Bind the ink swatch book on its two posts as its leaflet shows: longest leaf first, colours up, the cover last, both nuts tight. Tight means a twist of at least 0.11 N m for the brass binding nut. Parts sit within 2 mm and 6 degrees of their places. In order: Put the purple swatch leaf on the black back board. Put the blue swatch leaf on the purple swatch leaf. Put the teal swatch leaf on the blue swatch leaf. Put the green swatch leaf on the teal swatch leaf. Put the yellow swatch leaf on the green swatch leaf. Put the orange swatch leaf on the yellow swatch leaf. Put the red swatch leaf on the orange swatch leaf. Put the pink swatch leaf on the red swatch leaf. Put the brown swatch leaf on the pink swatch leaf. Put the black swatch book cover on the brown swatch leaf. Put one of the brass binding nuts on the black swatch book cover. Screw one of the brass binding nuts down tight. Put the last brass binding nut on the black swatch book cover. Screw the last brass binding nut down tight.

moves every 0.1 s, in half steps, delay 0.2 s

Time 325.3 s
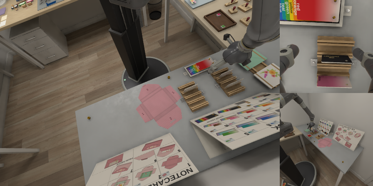C564 R586660354495599513594501535105t500434676i530623659m500563678r470624657e555516400

R536486451466500488500
R536488457468500487500
R529490464473500490500
R519492473482500493500
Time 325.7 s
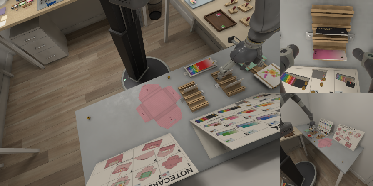C564 R595656343504599489594500535105t500434676i530625657m500563678r470625657e557514406

R510496487490498496500
hold
hold
R500510500492500497500
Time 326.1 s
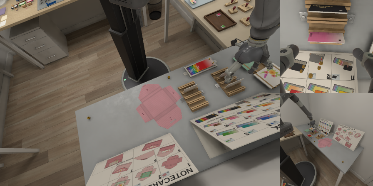C564 R599654337510596475594500535105t500434676i530625657m500563678r470625657e558513409

R500518500482500493500
R501526501475498491500
R500530500470498490500
R499532501469498488500
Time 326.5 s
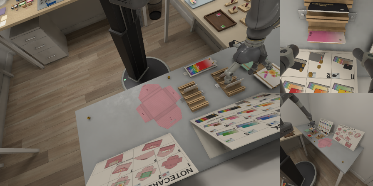C564 R599656336512594469593500536105t500434676i530625657m500563678r470625657e559514411

R500530500469498488500
R499536501469498488500e521542516
R500542503472498488500e522552514
R496540501477500491500e522556517
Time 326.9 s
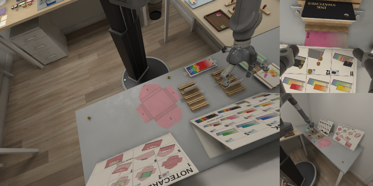C564 R600662336520584449593500537105t500434676i530625657m500563678r470625657e563520416

R499530504483500494500e517546514
R500516503e510526510
hold
R499500499499500499500
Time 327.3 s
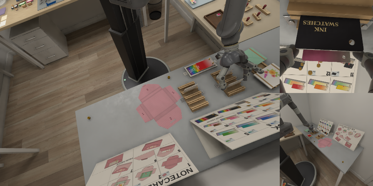C564 R600671336525572436593500537105t500434676i530625657m500563678r470625657e567531419

hold
hold
Rt500505500m500496500
R500500500m500495500
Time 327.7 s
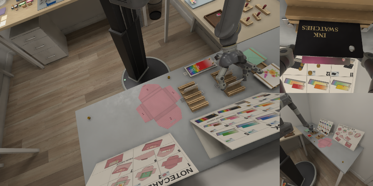C564 R599671336526572435593500537105t500434676i530625657m500563678r470625657e568531419

Rt500505500
Rm500495500
Rt500502500m500495500
Rt500502500m500495500
Rt500503500m500495500
